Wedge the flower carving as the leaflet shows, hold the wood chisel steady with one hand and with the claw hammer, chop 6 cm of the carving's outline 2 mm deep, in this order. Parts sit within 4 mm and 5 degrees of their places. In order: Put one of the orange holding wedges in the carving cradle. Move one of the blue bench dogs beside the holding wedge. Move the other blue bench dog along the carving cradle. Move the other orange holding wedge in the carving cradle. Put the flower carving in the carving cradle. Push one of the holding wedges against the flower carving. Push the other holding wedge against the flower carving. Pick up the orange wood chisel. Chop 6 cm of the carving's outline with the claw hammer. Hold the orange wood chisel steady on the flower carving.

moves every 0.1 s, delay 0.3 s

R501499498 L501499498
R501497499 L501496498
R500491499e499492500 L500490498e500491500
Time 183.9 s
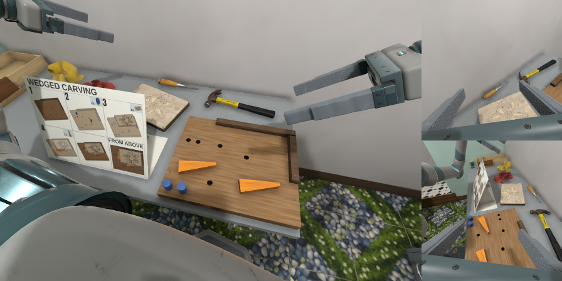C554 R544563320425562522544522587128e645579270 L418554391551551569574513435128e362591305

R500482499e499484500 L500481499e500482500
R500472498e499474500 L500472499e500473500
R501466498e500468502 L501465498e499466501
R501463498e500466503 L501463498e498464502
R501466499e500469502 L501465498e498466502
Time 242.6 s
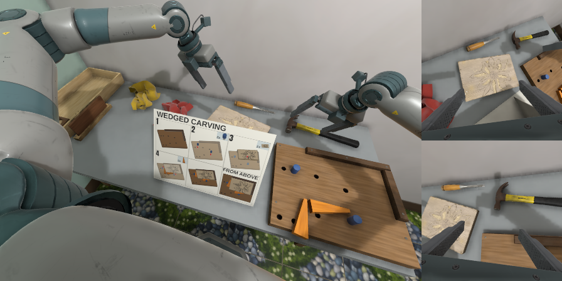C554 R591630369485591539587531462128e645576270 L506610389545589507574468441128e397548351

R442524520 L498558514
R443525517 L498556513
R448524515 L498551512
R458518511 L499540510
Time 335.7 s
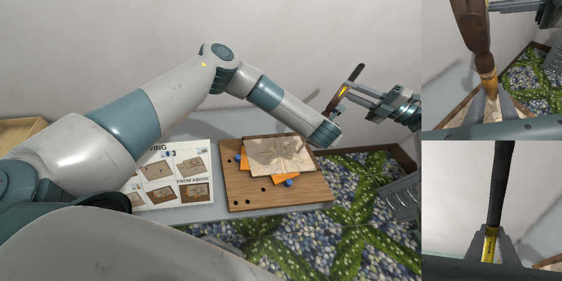C554 R625609390428503569502600497030e632603269 L606640364543568559581499441027e502562350

R497539498499499485500
R499615499497500463500
R500555498498500483500
R501445497500500519500e498499504
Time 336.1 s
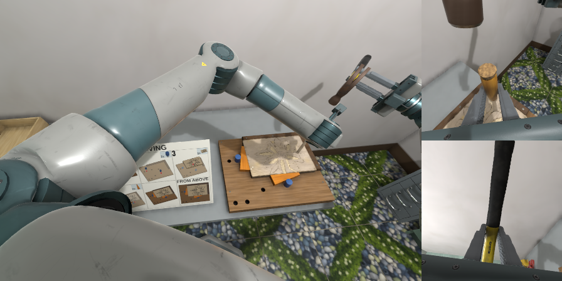C554 R624591390428490569487599501027e634602268 L606640364543568559581499441027e502562350

R497404496503499528500e500498502
R497432498504499517500
R496539499499499485500
R498615498497499463500
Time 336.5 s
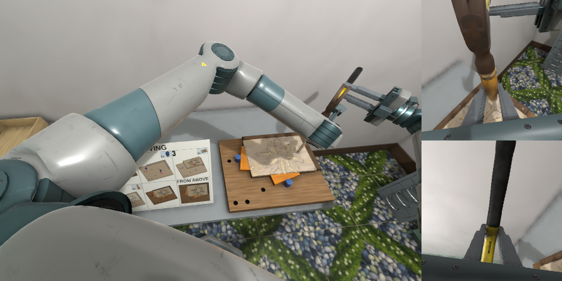C554 R625591390428489569485599500027e633603267 L606640364543569559581499441027e502562350

R499556498498500483500
R500445497500500519500
R497406496504499526500
R497432498504500516500
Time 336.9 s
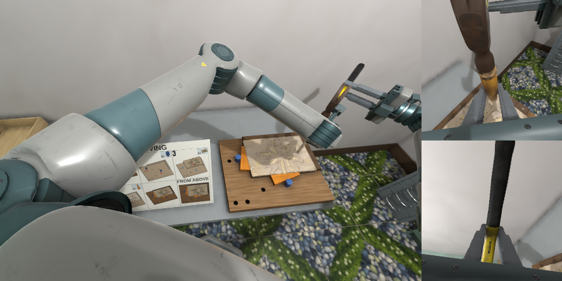C554 R625609390428504569503600498030e632603269 L606640364543568559581499441027e502562350

R497539498500499485500
R498614498497499463500
R500555498498500483500
R501446497500500518500e499499503
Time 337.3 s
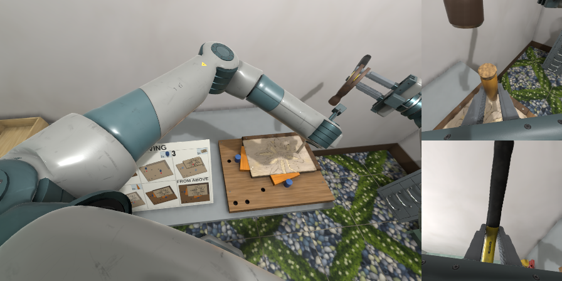C554 R624591390428490569487599500027e633603267 L606640364544568559581499441027e502562350

R497416496503500523500
R497442497503499514500
R496484498501499503500
hold
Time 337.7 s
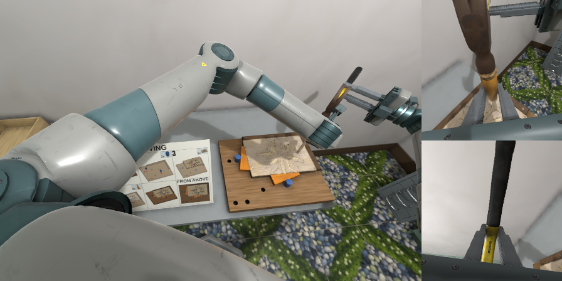C554 R625595390428492569489599499027e633603267 L606640364543569558581499441027e502561350

hold
hold
R498497499
hold
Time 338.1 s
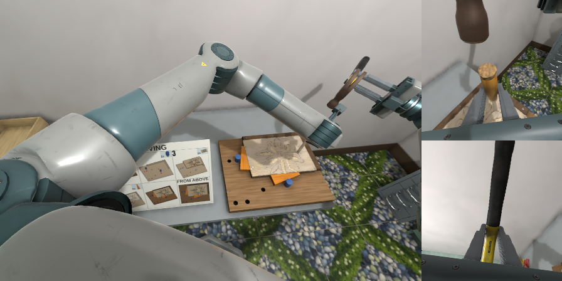C554 R624592390428490568487599501027e633603268 L606640364543569558581499441027e502562350

R497491499500500503500
R496479499500500507500
R495516499499500495500
R496595499496500470500
R499595497496500471500
R501496497499500503500
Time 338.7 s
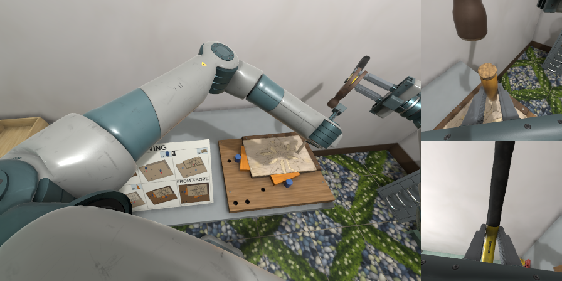C554 R624589390428488568485599501027e633603268 L606640364543568559581499441027e502562350

R499418496502499525500
R498407499505500526500
R498482500502499502500
R498594500497499469500
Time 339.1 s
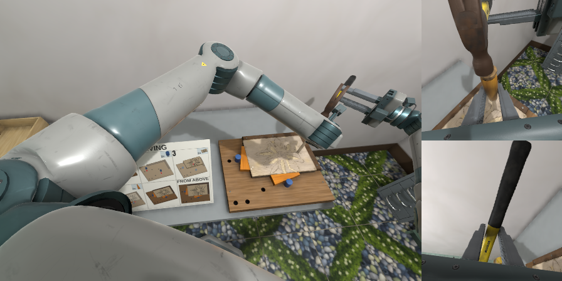C554 R624605390428500569498600498027e633604267 L606640364543569558581499441027e502562350

R500597498496499469500
R500497497500500502500
R499418495502499525500e500498501
R497406497505499526500e499498503
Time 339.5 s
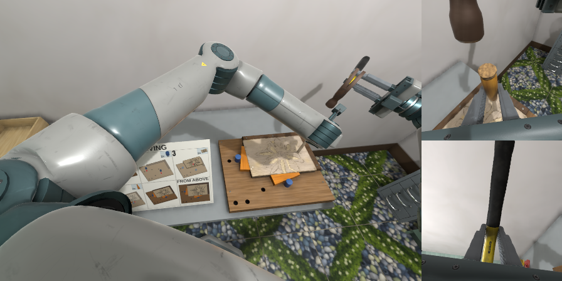C554 R624604391427500569501600501027e632603269 L607640364544568558581499441027e502562350

R497482499501499502500e497495507
R496593499496500469500
R499597498496500469500
R501497497500500502500
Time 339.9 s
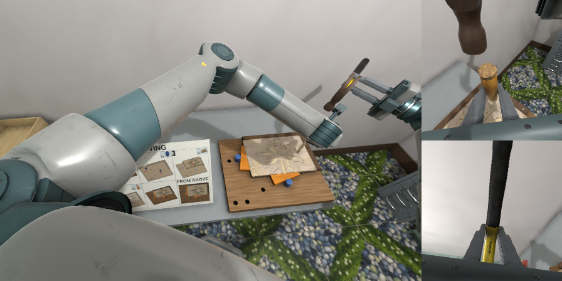C554 R624589390428487569484599501027e633603268 L606640364543568559581499441027e502562350

R500415495503499527500
R497406497505499528500
R496482499501499503500
R497593499497500470500
